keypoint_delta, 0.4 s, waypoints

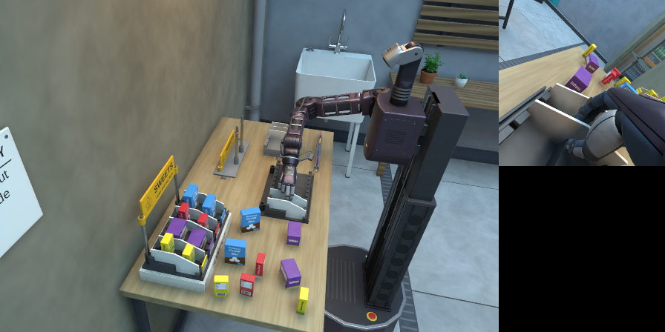R 189 898 1066, -2 100 -9, -16 -9 -98, 24, tips 13 21 104, 20 57 105, 5 58 105, -8 34 55, -17 33 50. Base. Camera 965, 2 58 81, 100 -4 0

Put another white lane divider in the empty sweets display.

R500450510t500500500i501500500m500499500r500500499l501499499 B501500500
